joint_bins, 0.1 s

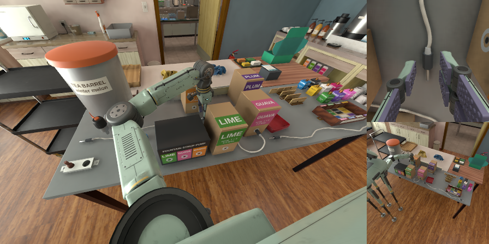R joints -16 89 77 95 -92 -95 15, 681 -304 865, -1 -14 -99, 100 -7 0, 30. Torso joints 610. Base. Camera 231 -26 1338, 64 -22 -74, -32 -95 0

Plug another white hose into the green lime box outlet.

129 128 134 127 129 130 127 65 127 128 128 128
